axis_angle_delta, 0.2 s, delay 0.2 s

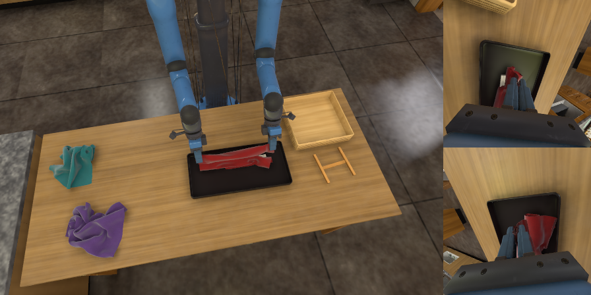R 569 -181 107, 45 0 -89, -89 2 -45, 10. L 572 148 106, 44 0 -90, 90 -2 44, 6. Base. Camera 1028 -145 1121, -44 6 -90, 18 98 -2

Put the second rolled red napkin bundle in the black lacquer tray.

right position: 4.6 0.4 -0.1; rotation: -0.02 -0.98 -0.22 2.3; gripper: 0.9
left position: 4.9 0.5 -0.1; rotation: 0.02 -1.00 0.00 2.4; gripper: 0.5
base: 0.0 0.0 0.0
